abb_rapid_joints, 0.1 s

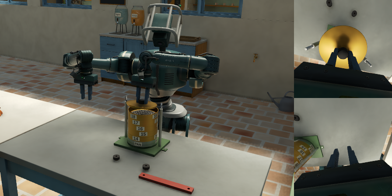R joints 104 64 -84 108 101 -105 51, 414 -308 220, 1 -1 -100, -9 -100 0, 28. L joints 111 15 -90 95 104 -90 71, 427 -12 237, 12 -4 -99, -17 -99 2, 31. Torso joints 384. Base. Camera 1784 342 727, -92 -22 -32, -24 97 3
T_ROB_R: MoveAbsJ [103.7,64.4,-84.4,108.4,101.0,-104.9,50.8], vmax, fine, tool0;
T_ROB_R: g_MoveTo 28.0;
T_ROB_L: MoveAbsJ [110.7,14.7,-89.7,94.7,104.0,-90.4,70.9], vmax, fine, tool0;
T_ROB_L: g_MoveTo 31.0;
Set_torso [384.0];
Set_base [0.0,0.0,0.0];

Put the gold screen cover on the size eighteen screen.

T_ROB_L: MoveAbsJ [109.8,15.5,-90.4,98.1,102.9,-89.5,73.1], vmax, fine, tool0;
T_ROB_L: g_MoveTo 0.2;
Set_base [-0.2,0.0,0.0];
